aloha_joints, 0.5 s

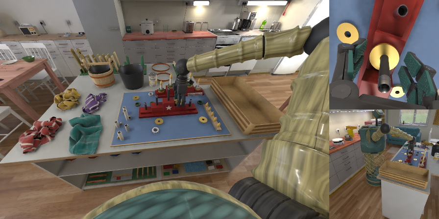R joints 137 51 34 114 -70 -66 -33, 669 -332 100, 1 0 -100, -97 23 -1, 70. Torso joints 559. Base. Head -20 43. Camera 128 -29 592, 69 -25 -68, -34 -94 0
[2.394, 0.893, 0.591, 1.984, -1.214, -1.144, -0.568, 0.63, 0.559, 0.000, 0.000, 0.000, -0.351, 0.750]

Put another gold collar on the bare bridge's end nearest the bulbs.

[2.524, 0.937, 0.608, 1.992, -1.145, -1.273, -0.605, 0.63, 0.559, 0.000, 0.000, 0.000, -0.350, 0.750]
